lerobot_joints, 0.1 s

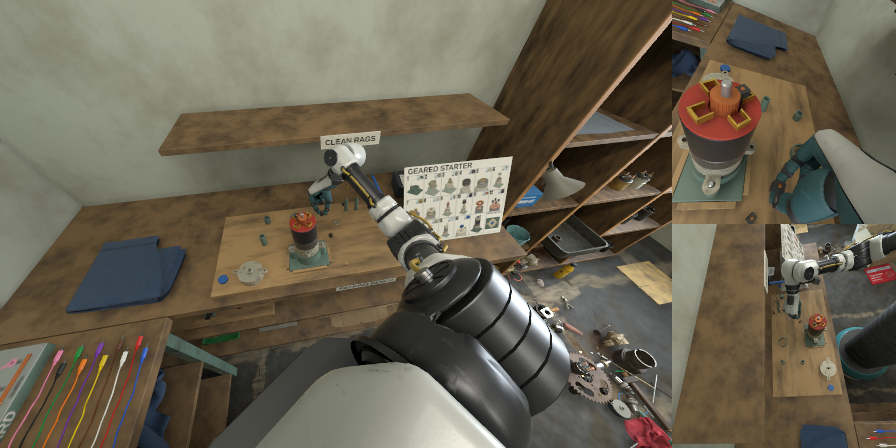R joints 25 41 85 64 -89 -27, 481 -408 160, -19 10 -98, 84 52 -11, 1, tips 15 35 125, 16 57 126, 7 44 66, -10 40 59, -21 40 53. Torso joints 424. Base. Head -44 49. Camera 50 -60 724, 47 -46 -75, -69 -72 0
{"j1.pos": 24.6, "j2.pos": 40.9, "j3.pos": 85.1, "j4.pos": 64.1, "j5.pos": -89.4, "j6.pos": -26.7, "grip.pos": 1, "thumb_x.pos": 15.0, "thumb_y.pos": 34.9, "thumb_z.pos": 124.8, "index_x.pos": 15.8, "index_y.pos": 57.3, "index_z.pos": 125.7, "middle_x.pos": 6.7, "middle_y.pos": 44.3, "middle_z.pos": 65.6, "ring_x.pos": -9.7, "ring_y.pos": 40.4, "ring_z.pos": 58.9, "little_x.pos": -21.3, "little_y.pos": 40.4, "little_z.pos": 53.2, "t1.pos": 423.6, "forward.pos": 0.0, "left.pos": 0.0, "turn_left.pos": 0.0, "pan.pos": -44.0, "tilt.pos": 48.5}

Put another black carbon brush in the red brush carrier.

{"j1.pos": 27.4, "j2.pos": 37.4, "j3.pos": 92.1, "j4.pos": 58.9, "j5.pos": -92.5, "j6.pos": -19.1, "grip.pos": 0, "thumb_x.pos": 16.0, "thumb_y.pos": 43.7, "thumb_z.pos": 122.5, "index_x.pos": 16.9, "index_y.pos": 48.8, "index_z.pos": 122.7, "middle_x.pos": 6.7, "middle_y.pos": 44.3, "middle_z.pos": 63.9, "ring_x.pos": -9.7, "ring_y.pos": 41.3, "ring_z.pos": 58.0, "little_x.pos": -20.8, "little_y.pos": 40.4, "little_z.pos": 53.1, "t1.pos": 423.6, "forward.pos": -0.2, "left.pos": -0.1, "turn_left.pos": 0.0, "pan.pos": -43.9, "tilt.pos": 48.5}
